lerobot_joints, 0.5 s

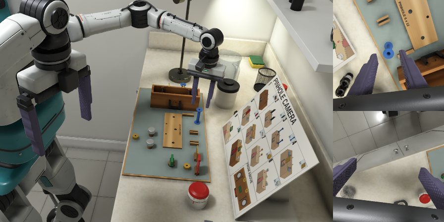R joints 132 48 -87 113 -49 108 -90, 312 -195 332, 0 0 -100, 29 96 0, 128. L joints 99 43 -100 68 98 -89 110, 569 330 110, 0 0 -100, -100 8 0, 45. Torso joints 362. Base. Camera 612 -649 789, -14 79 -60, 97 23 8
{"right_j1.pos": 131.5, "right_j2.pos": 48.2, "right_j3.pos": -86.9, "right_j4.pos": 113.3, "right_j5.pos": -49.3, "right_j6.pos": 108.3, "right_j7.pos": -90.3, "right_grip.pos": 100, "left_j1.pos": 99.3, "left_j2.pos": 42.7, "left_j3.pos": -100.3, "left_j4.pos": 68.0, "left_j5.pos": 97.8, "left_j6.pos": -89.0, "left_j7.pos": 109.8, "left_grip.pos": 35, "t1.pos": 361.5, "forward.pos": 0.0, "left.pos": 0.0, "turn_left.pos": 0.0}

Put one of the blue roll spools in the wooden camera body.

{"right_j1.pos": 131.4, "right_j2.pos": 48.3, "right_j3.pos": -86.9, "right_j4.pos": 113.5, "right_j5.pos": -49.3, "right_j6.pos": 108.2, "right_j7.pos": -90.2, "right_grip.pos": 100, "left_j1.pos": 97.9, "left_j2.pos": 43.0, "left_j3.pos": -101.2, "left_j4.pos": 68.5, "left_j5.pos": 97.5, "left_j6.pos": -86.6, "left_j7.pos": 110.0, "left_grip.pos": 35, "t1.pos": 362.4, "forward.pos": -0.1, "left.pos": 0.0, "turn_left.pos": 0.0}
